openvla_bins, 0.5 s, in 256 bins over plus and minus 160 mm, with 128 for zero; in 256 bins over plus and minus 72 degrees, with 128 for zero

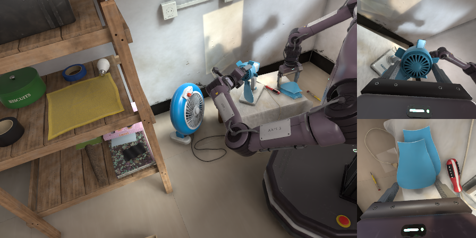R 644 -215 1435, 14 73 67, -96 28 -10, 98. L 322 -225 1203, 63 -40 66, 41 -55 -72, 85. Base. Camera 1285, -13 -69 -71

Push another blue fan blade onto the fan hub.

121 117 105 123 117 121 205 128 128 128 128 128 128 176 128 128 128
